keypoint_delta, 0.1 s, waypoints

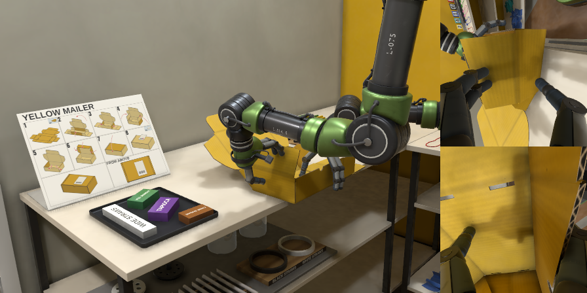R 289 492 1279, -11 99 -9, 62 0 -79, 124, tips 0 -74 143, 12 66 146, -12 68 147. L 120 405 1171, 55 58 60, -52 80 -29, 75, tips 0 46 145, 12 -49 147, -12 -44 147. Base. Camera 1306, -1 28 96, 100 5 0

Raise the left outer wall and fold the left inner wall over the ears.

R499510502515506480497494504t500505502i500499501m500499500 L480507516496500512523487485t500505500i500492499m500495500 B501500500
